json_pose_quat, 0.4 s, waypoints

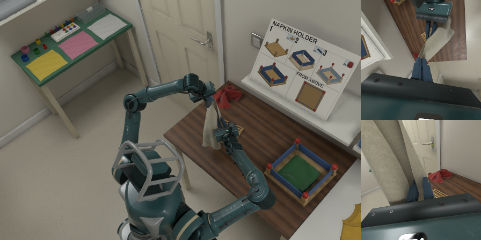R 533 84 1039, 47 87 -18, 88 -47 1, 13. L 499 101 1222, 46 1 -89, -73 57 -37, 2. Base. Camera -168 -657 2369, 33 53 -78, 73 -67 -14
{"right": {"position": [0.533, 0.084, 1.039], "rotation": [0.326, -0.657, -0.396, -0.553], "gripper": 0.013}, "left": {"position": [0.499, 0.101, 1.222], "rotation": [0.210, -0.452, 0.861, -0.104], "gripper": 0.002}, "base": [0.000, 0.000, 0.000]}

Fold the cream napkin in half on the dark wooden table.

{"right": {"position": [0.530, 0.079, 1.018], "rotation": [0.333, -0.656, -0.408, -0.540]}, "left": {"gripper": 0.000}}
